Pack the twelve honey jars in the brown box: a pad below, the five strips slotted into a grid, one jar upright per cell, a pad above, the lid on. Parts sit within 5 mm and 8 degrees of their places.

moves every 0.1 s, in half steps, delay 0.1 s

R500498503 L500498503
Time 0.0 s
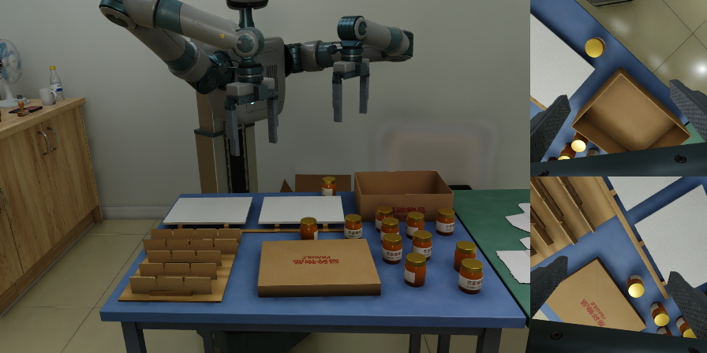C520 R490587537500600500570500571128e412492558 L565586605500600500570500571128e617538669

hold
R500498500499500498500
R497498497496500498500
R495498491495498497500e498496504
R495498485493496495500e495492507
R493498480491496492500e491490511
R492498475488494492500e488488513
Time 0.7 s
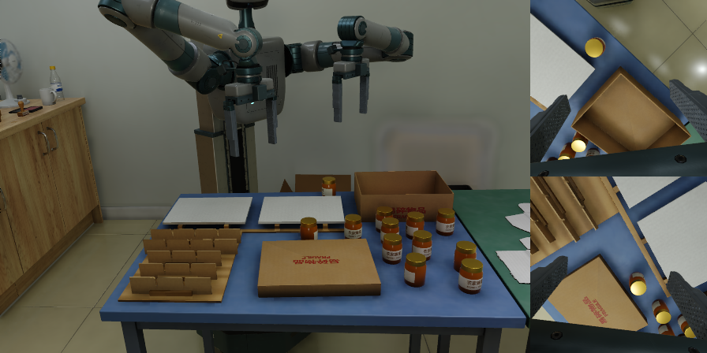C520 R490587535502600498569500572128e410492559 L565586605500600500570500571128e617538669

R488496468485494489500e482488516
R486496465482492489500e477486519
R485494460481492487500e473486523
R481494456480490486500e470486526
R479490454477488485500e467486529
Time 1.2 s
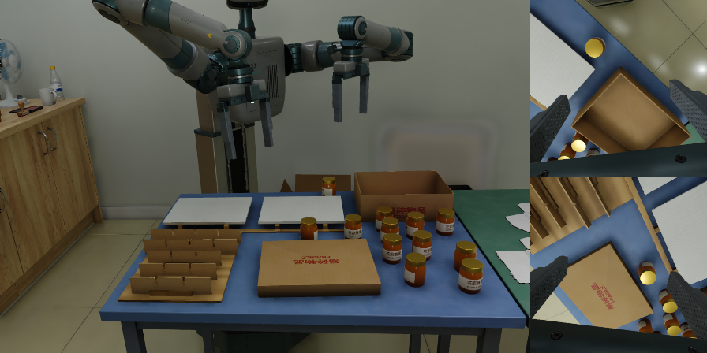C520 R487587528510599488566503575128e405489564 L565586605500600500570500571128e617538669

R475488453476486484500e462486532
R472486455473486484500e457486536
R470484455472484482500e454488539
R468482459470482481500e450490540
R468480462470480481500e447492543
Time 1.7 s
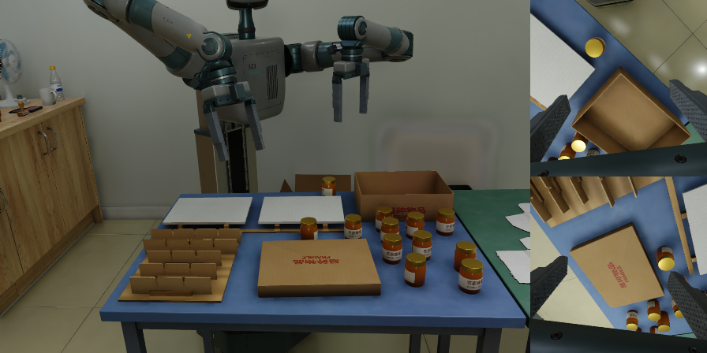C520 R482585518524593473559509580128e395487571 L565586605500600500570500571128e617538669

R466480469469478479500e444496545
R465478475469478479500e442500547
R464476483468476478500e439504549
R464476491468474478500e438510550
R463476500468474478500e436514552
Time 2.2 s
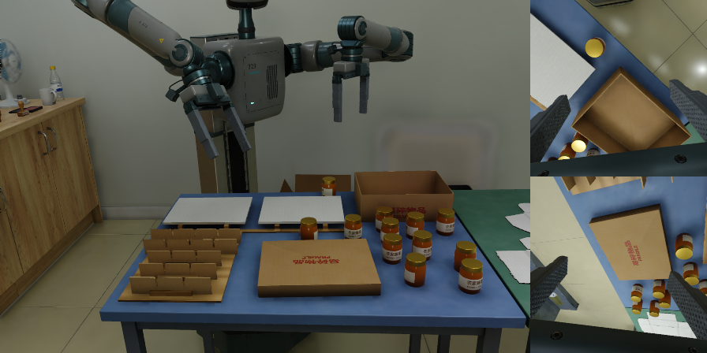C520 R476582512542581460548518586128e383487582 L565586605500600500570500571128e617538669

R460478505469474479500e438518553
R455480509466474482500e440518553
R448480510463474484500e442520555
R438478511458474488500
R427472510455472494500
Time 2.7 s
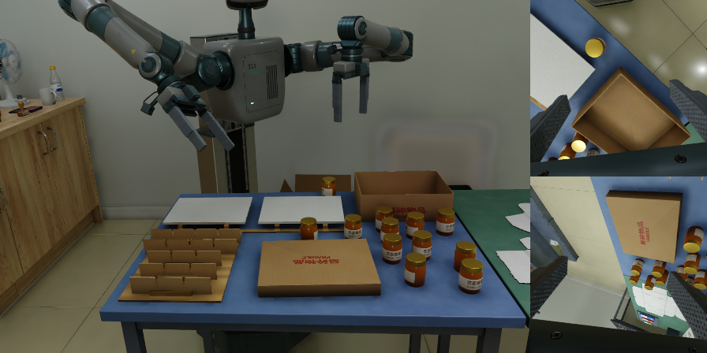C520 R467578512560564452535533588128e370490594 L565586605500600500570500571128e617538669

R414464507449470499500e448514571
R403458509443468504500e456506577
R396456517438466508500e452512583
R395460531437464512500e448524589
R394470546438462514500e448534589
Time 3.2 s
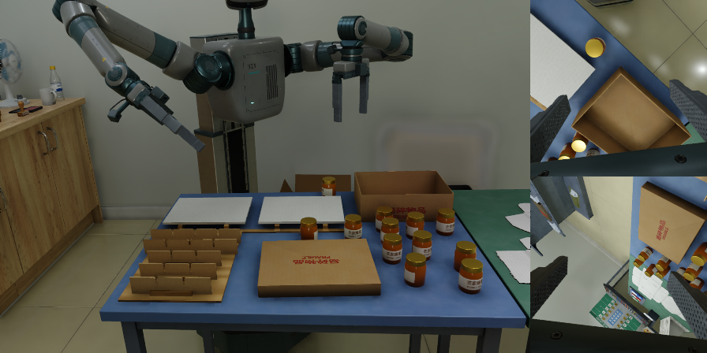C520 R449571514571545446517564575128e359493610 L565586605500600500570500571128e617538669

R399486563442462515500e448542589
R402502576446462517500e451548587
R409520588452462517500e454552581
R416534598457462518500e458558578
R422550606465462517500e463558574
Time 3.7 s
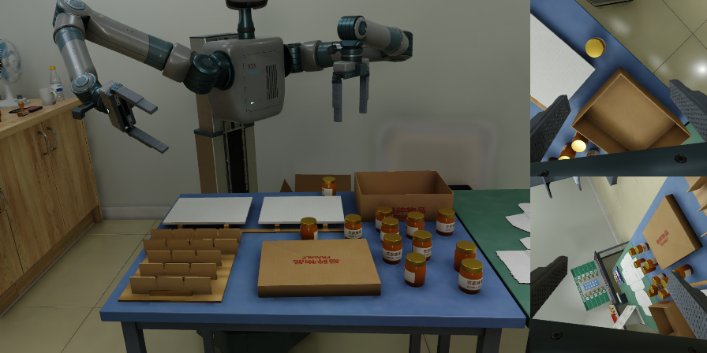C520 R429570526581532451493588546128e349503628 L565586605500600500570500571128e617538669

R429560614469462516500e466560571
R436570615473462515500e469562566
R444574619479464513500e474562559
R451578618482466510500e477562554
R458578614485468510500e482558550
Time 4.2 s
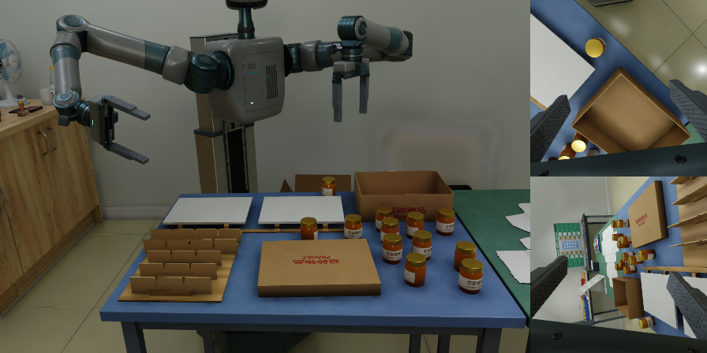C520 R416583548588532466475594523128e342516643 L565586605500600500570500571128e617538669

R464576609488468508500e484556543
R470572604490470506500e487552537
R477566596494472505500e489548533
R480560588495476504500e492540528
R484552577495480504500e494538524
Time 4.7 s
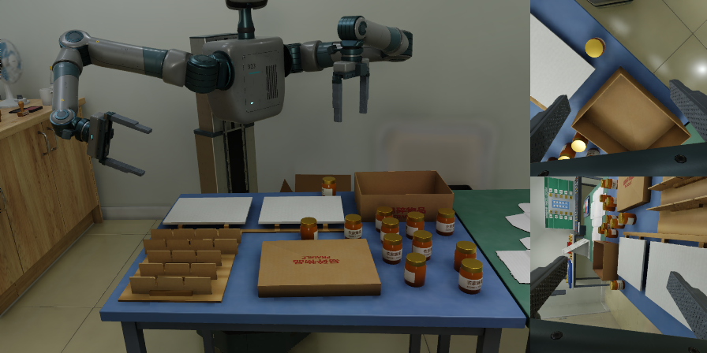C520 R409598569592533481468594509128e340527652 L565586605500600500570500571128e617538669

R488544566497482503500e494534518
R491534555497486503500
R494526542498488501500
R496518529
hold
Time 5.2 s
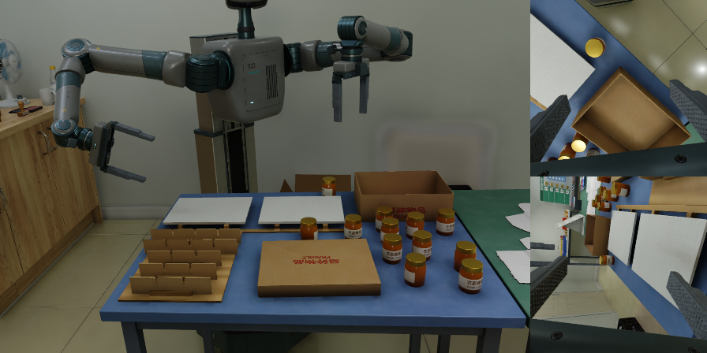C520 R407606580593534490466594504128e339532655 L565586605500600500570500571128e617538669

R499502508
hold
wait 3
R501496504
R500496506
hold
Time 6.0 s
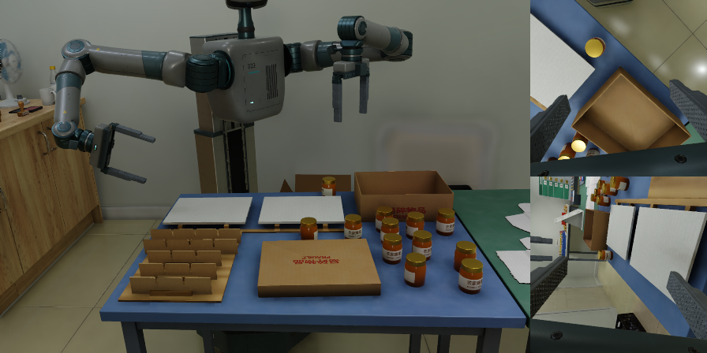C520 R407606582594534491466594503128e339532655 L565586605500600500570500571128e617538669

hold
hold
hold
B500501495
B499503484
B498506470
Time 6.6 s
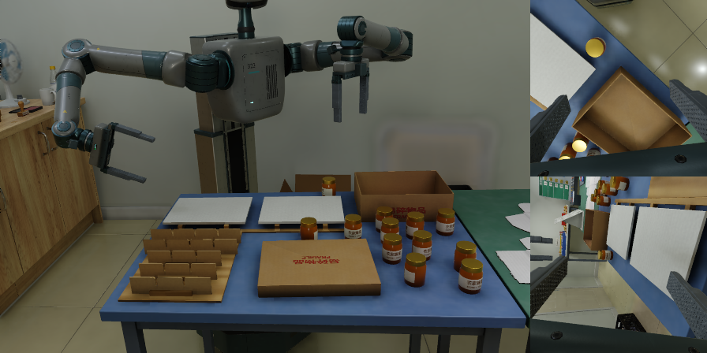C520 R405606583593534490466594504128e338532658 L564586604500600500571500570128e616538667

B497509457
B497511446
B496513437
B496515429
B495516424
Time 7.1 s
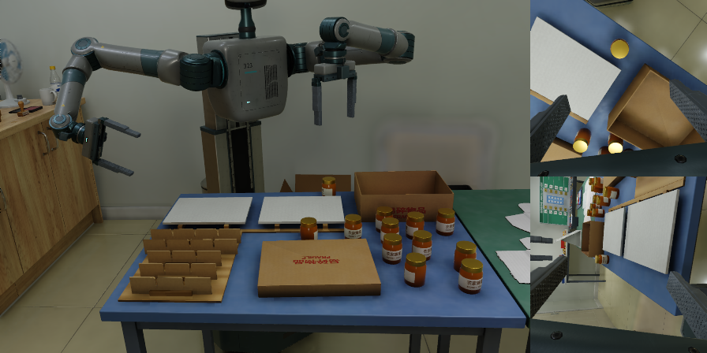C520 R387606605589534471467594511128e336531691 L546586593500600500584500555128e611538645

B496516421
B496516421
B496516423
B496515428
B496513436
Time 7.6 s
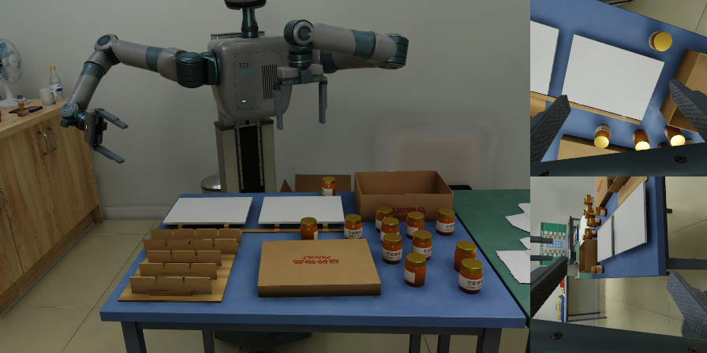C520 R369606639578534448472594519128e344532736 L519586584500600500596500529128e595538616

B497511445
B497508457
B498506469
B499503483
hold
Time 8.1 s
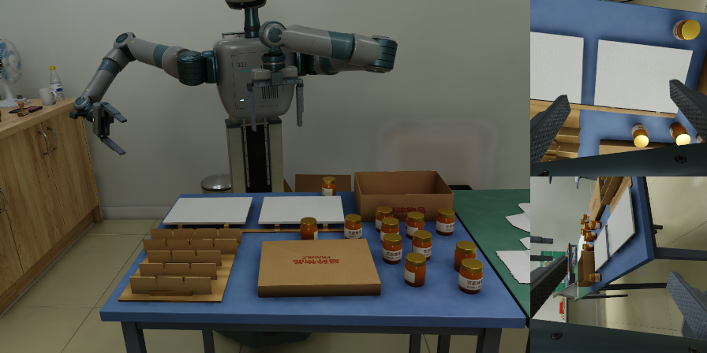C520 R364606658570534437475594523128e353532758 L505586583500600500599500516128e584538604

hold
hold
hold
hold
R511502488500496500495e482490479 L517498514e518484509
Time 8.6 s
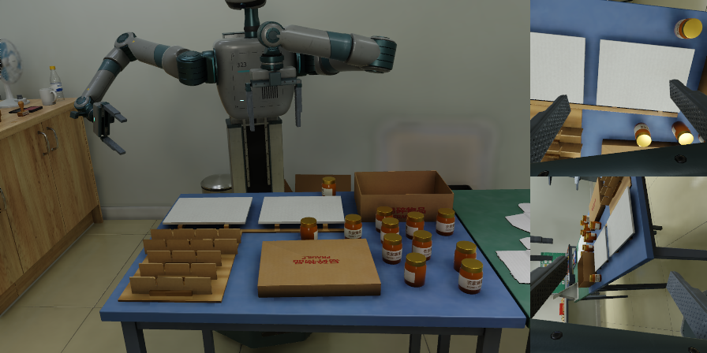C520 R364606658570534437475594523128e353532758 L505586583500600500599500516128e585538604

R519506470500492500484e464478452 L536498524e538470517
R537514439501486502500e435468411 L565498542e571452537
R551522415501480502487e421482389 L586498558e593452550
R565528395500474503500 L605498571e607464561
R570532385500472503487 L616498580
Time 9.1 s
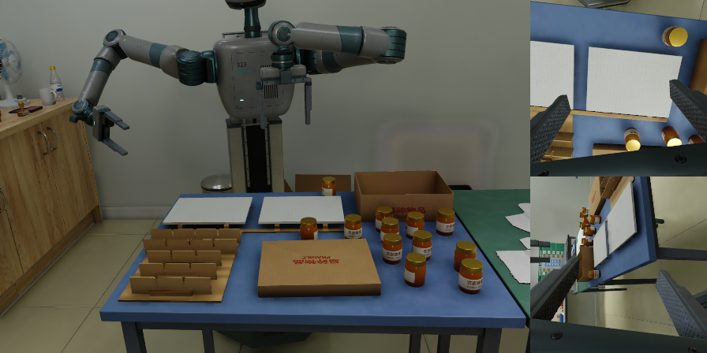C520 R371610646576535445472594521099e342528742 L516586590500600499599500516128e598531611

R572532381500472503500 L622498585
R571530379501472502488 L625496585
R573530380500470500500 L626498587
R571530379500470500487 L626498587502498499500e615510601
R571532379498470501500 L626498587e610508611
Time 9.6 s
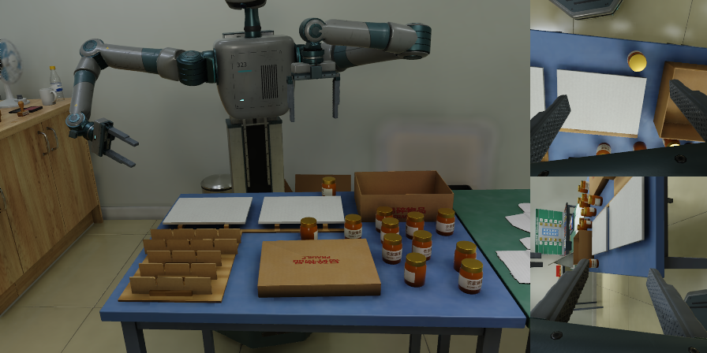C520 R384616622585535462468594515061e327537713 L540586606500600499599500516128e622532628

R571532379498472501488 L626498587e605510620
R571530379498472501500 L625498588e603516630
R572530381500472500488 L626500587e594520638
R570534382499472498500 L626498587
R570540388499474498493 L626498587
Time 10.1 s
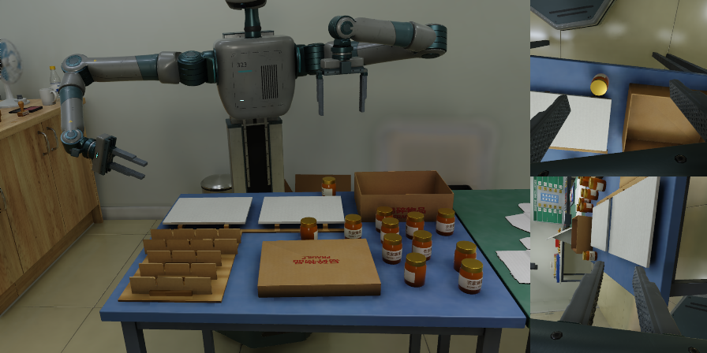C520 R398623598591535480466594508037e323548679 L565585623500600499599500516128e642535654

R567552400499478498500 L624498586
R565564419499482498500 L624500586
R557578446500488500500 L624500586
R549586468 L625498588
R538580486 L625498588
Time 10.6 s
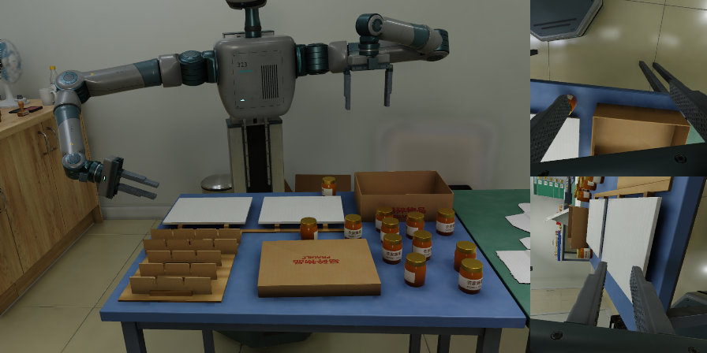C520 R410636582594534492466594503030e329559652 L589585639500600500599501516128e655542689

R527564495 L624498586
R517540499 L618498583502498499500
L610498577
L591498564e485522618
Re502496493 L571500550e486520585
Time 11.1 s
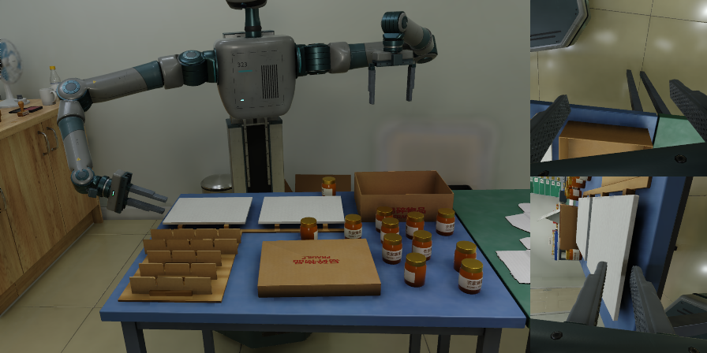C520 R414645581594534491466594503030e331564646 L612585655499600500599501517128e654547723

L544500530
hold
hold
hold
hold
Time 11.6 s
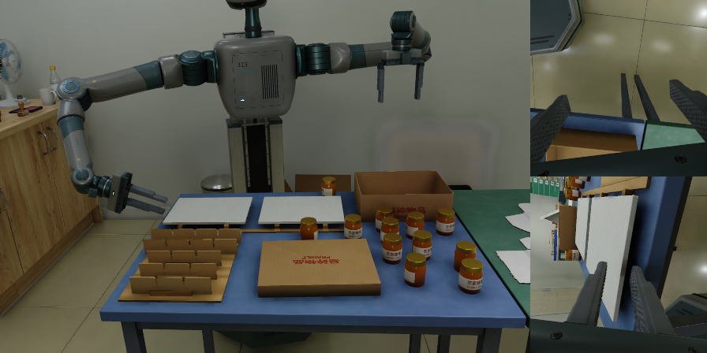C520 R414645581594534491466594503030e331563646 L618585659500600500599500517128e653549729

R500498503
hold
L500498503
R497498503
hold
L501498504
hold
L500498503
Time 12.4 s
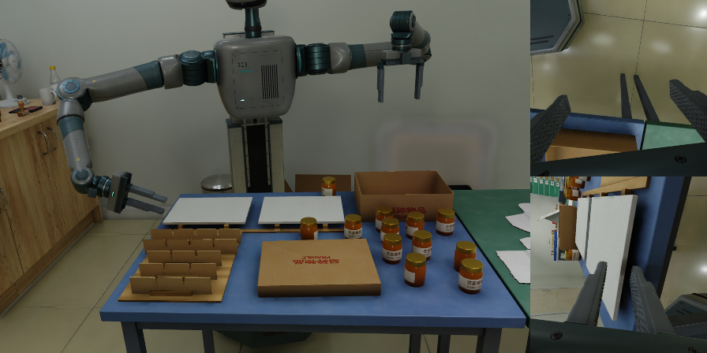C520 R414645582594534491466594503030e331563646 L618585659500600500599500517128e653549729

hold
R501500502
R511504501
R523508499
R534510500
R540510497
R540506497
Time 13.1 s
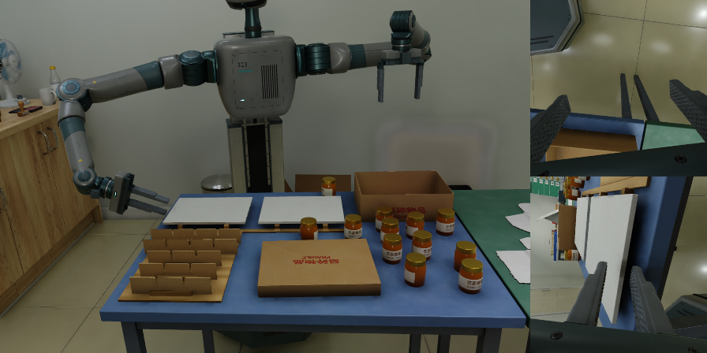C520 R417646581594534491466594503030e332564644 L618585659500600500599500517128e653549729

R536502499
hold
hold
hold
R501498502500500500476
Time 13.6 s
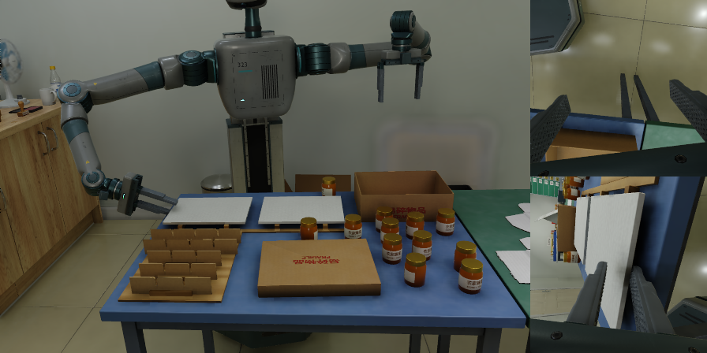C520 R422647581594534491466594503030e333565642 L618585659500600500599500517128e653549729

hold
hold
hold
hold
hold
R501484502
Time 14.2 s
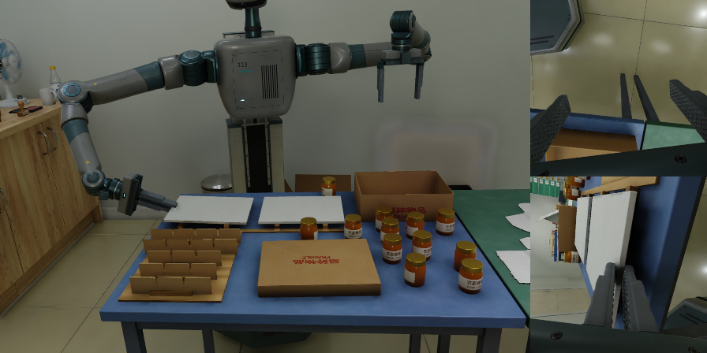C520 R422647581594534491466594503010e333565642 L618585659500600500599500517128e653549729

R504466502
R507438502
R511416501
R516392500
R517372499
